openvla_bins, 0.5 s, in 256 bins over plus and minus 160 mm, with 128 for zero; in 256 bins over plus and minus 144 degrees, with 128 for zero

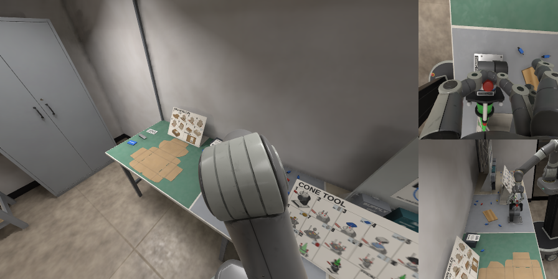R 97 218 779, -19 65 73, 54 -55 64, 0, tips 0 -12 174, 30 94 176, 0 5 176, -30 95 176. Base. Camera 904, 0 -79 -62

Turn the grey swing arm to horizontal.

125 128 131 128 128 128 29 128 95 139 128 147 117 128 172 147 128 147 117 128 128 128
